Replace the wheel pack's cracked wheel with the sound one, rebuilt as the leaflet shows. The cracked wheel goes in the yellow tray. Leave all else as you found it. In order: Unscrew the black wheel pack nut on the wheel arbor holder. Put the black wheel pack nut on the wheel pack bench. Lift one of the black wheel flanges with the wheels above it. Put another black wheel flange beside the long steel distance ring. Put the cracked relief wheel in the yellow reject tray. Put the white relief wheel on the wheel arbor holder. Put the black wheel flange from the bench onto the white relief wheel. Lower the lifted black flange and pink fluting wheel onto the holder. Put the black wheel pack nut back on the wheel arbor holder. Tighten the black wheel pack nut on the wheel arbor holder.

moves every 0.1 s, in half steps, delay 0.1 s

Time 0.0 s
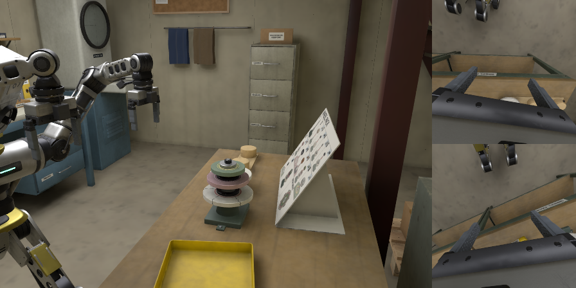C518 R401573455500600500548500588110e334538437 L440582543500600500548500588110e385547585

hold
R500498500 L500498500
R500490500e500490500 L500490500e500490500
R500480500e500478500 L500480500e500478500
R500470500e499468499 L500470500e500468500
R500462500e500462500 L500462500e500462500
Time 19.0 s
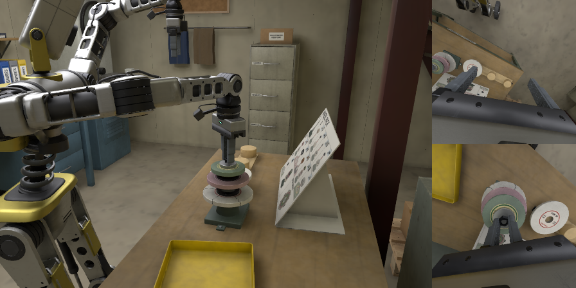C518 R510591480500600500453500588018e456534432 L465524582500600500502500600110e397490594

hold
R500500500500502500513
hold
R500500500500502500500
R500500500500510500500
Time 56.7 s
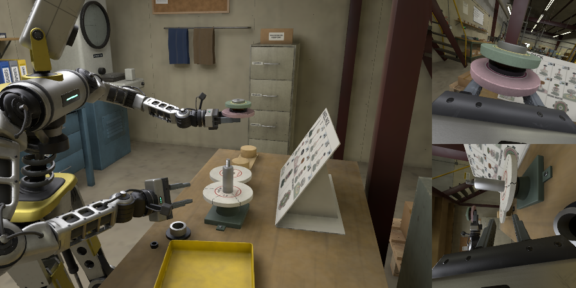C518 R483614476579514559507595468036e396601387 L525581572600496494494500400069e409570612

R520504499541554502500e433586615
R517504496540548498500e440568616
R513510498528534498500
R510512501515520498500
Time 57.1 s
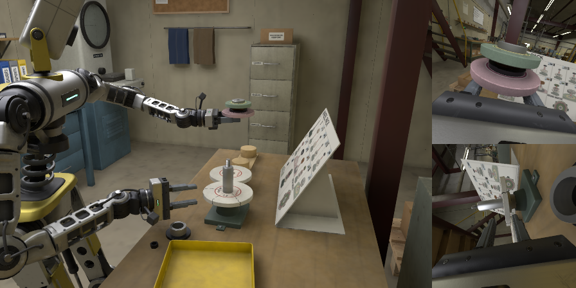C518 R487615475596502528499600495036e384615409 L525581572600496494494500400069e409570612

R507508501507510498500
hold
hold
hold
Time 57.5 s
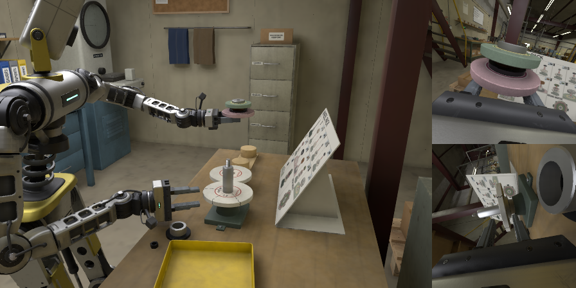C518 R488617475598500522500600500036e383617413 L525581572600496494494500400069e409570612

R519498506
R538498512
R545500513
R542500510
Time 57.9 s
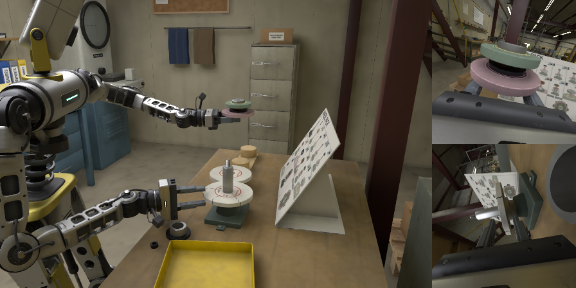C518 R495617478598500522500600500036e389617416 L525581572600496494494500400069e409570612

R533500508
R523500504
R510498501
hold
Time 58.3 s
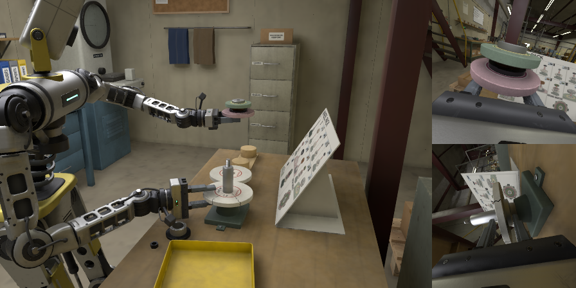C518 R501617479598500522500600500036e393617418 L525581572600496494494500400069e409570612

hold
R497500500500500500464
hold
hold
hold
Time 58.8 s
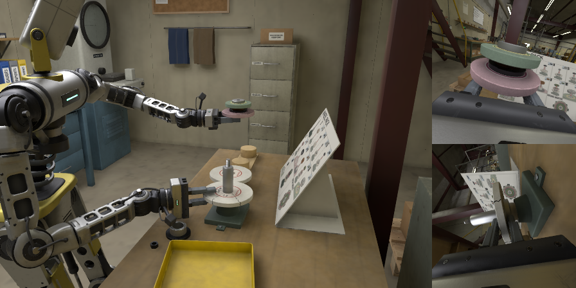C518 R500617479598500522500600500013e393617418 L525581572600496494494500400069e409570612

hold
hold
R499482499501498499500
R499462499501500496500
R500434500
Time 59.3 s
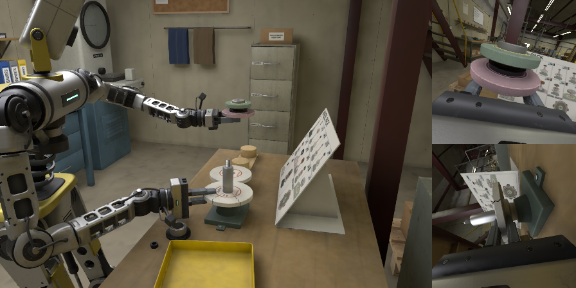C518 R500615479597501522499600500013e394617417 L525581572600496494494500400069e409570612

R500418500
R500412500
R499412499
R499410499e542482483
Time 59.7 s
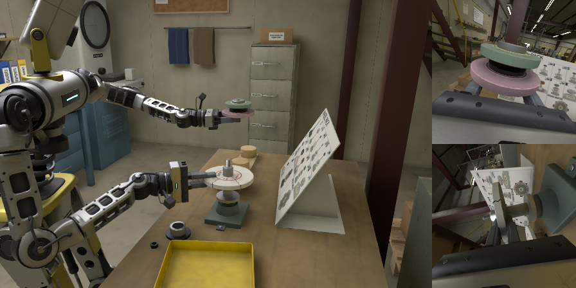C518 R501599479598500522500600500013e400615414 L525581572600496494494500400069e409570612

R500414494
R498430475501506501500
R497450452503512508500
R496472429504520517500
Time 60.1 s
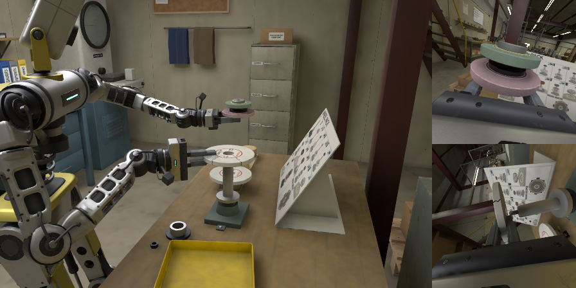C518 R501584475598503519497600500013e408611411 L525581572600496494494500400069e409570611

R495492412506524521500
R494500404504526522500
R493502403504528522500
R493500403504528522500
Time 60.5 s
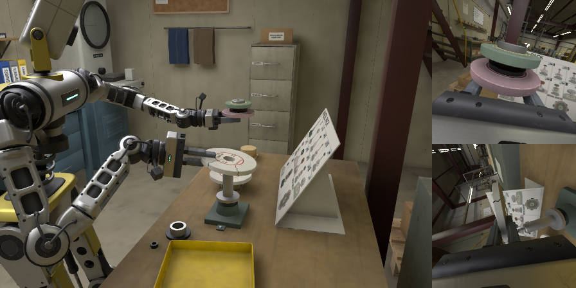C518 R500583456598521501479598505013e409609406 L525581572600496494494500400069e409570611

R493504403504526522500
R493510403503526524500
R491516404503528524500
R489524404504528522500
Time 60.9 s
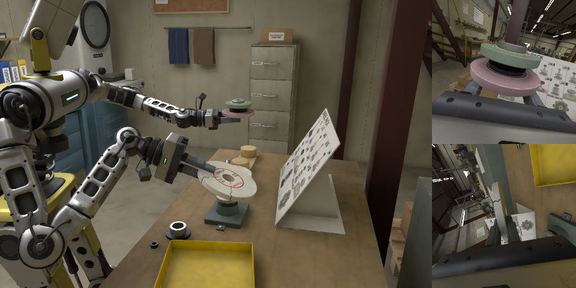C518 R498585436590540483462591514013e410606402 L525581572600496494494500400069e409570611

R489536407504526522500
R489556413501526523500
R490568421501524520500
R491560438501518514500
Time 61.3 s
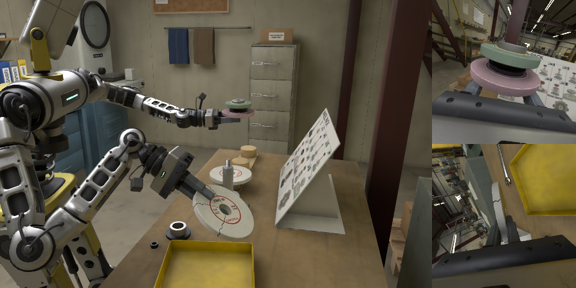C518 R497596416576556468449582525013e406606398 L525581572600496494494500400069e409570611

R492542458501512508500
R494520479500506503500
hold
R499496499499500499500
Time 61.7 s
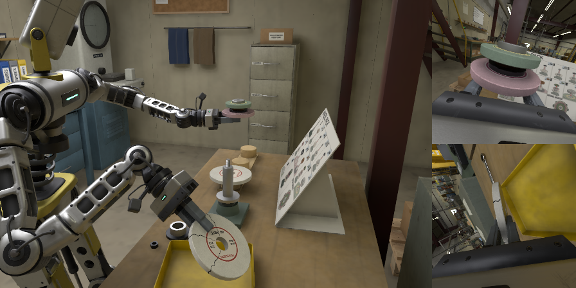C518 R496604408569562463446579530013e403606397 L525581572600496494494500400069e409570611

hold
R497498500
R497516500
R499536499499498499500
R499546499499496499500
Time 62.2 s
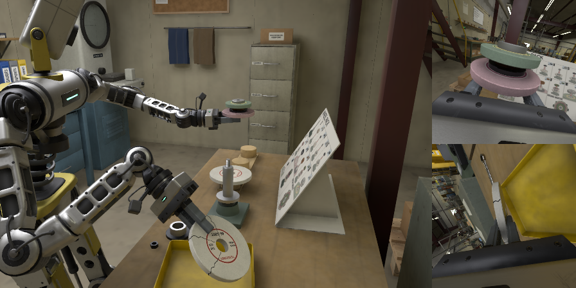C518 R496607408569562463446579529013e401606397 L525581572600496494494500400069e409570611

R499544499500498500537
R496532499
R496522499
R499510499
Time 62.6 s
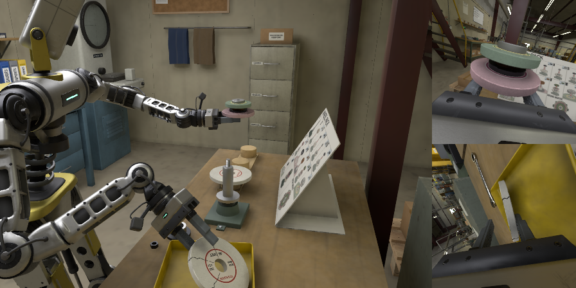C518 R496615408570562464445579528050e397607397 L525581572600496494494500400069e409570611

R497504500
R492506503502500504500
R486512506506500508500
R483516507506500511500
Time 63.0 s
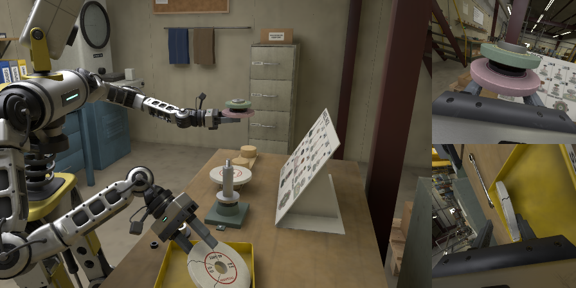C518 R495617409568563464443577529050e397608397 L525581572600496494494500400069e409570611

R482516508505500510500
R482516508505500507500
R483518507505500507500
R486518506503500508500
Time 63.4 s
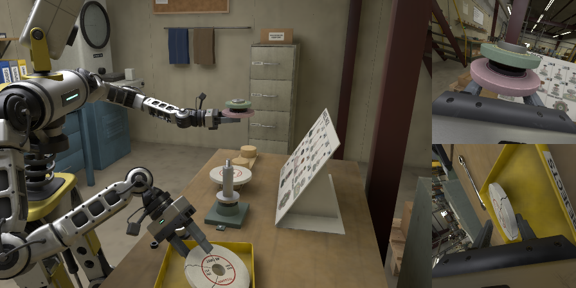C518 R491621410564569467439572532050e396608397 L525581572600496494494500400069e409570611

R486516506505500510500
R486516506506500508500
R488514505505500507500
R488514505503500508500
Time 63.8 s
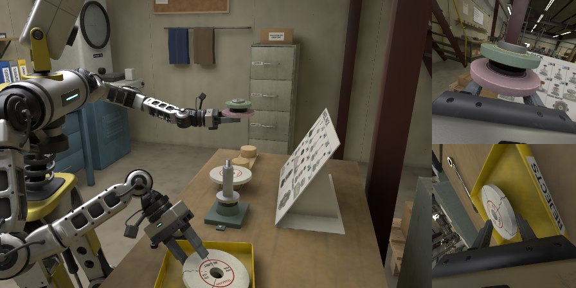C518 R489625412559574469434567534050e395609398 L525581572600496494494500400069e409570611

R488512505505500510500
R489510504505500507500
R489508504503500505500
R489506504503500505500
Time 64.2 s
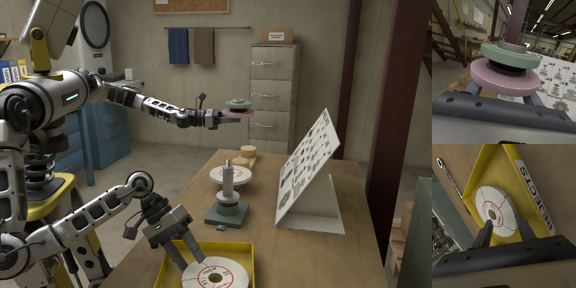C518 R487628413555578471430562536050e395609398 L525581572600496494494500400069e409570611

R492502503
hold
hold
R497500500
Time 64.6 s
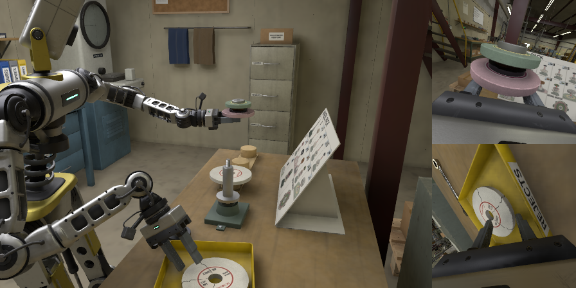C518 R485629413554580472429560537050e395609398 L525581572600496494494500400069e409570611

hold
R499496499
R497476500
R496452504500498500488
R498428514501492496500
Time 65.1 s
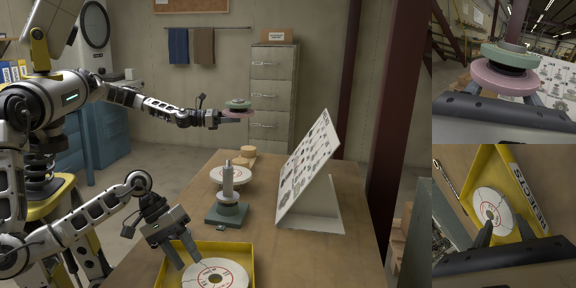C518 R485625414554580472429560536050e397608398 L525581572600496494494500400069e409570611

R503414527502486489500
R507418552503480481500
R507434576501474477500
R506456596501470474500e506512524
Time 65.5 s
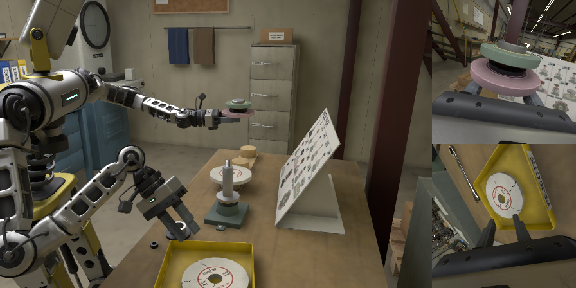C518 R486608423564574481431567529038e402607398 L525581572600496494494500400069e409570611

R505474606501470472500
R505486612502472470500
R504490613502472470500
R502492612501472472500
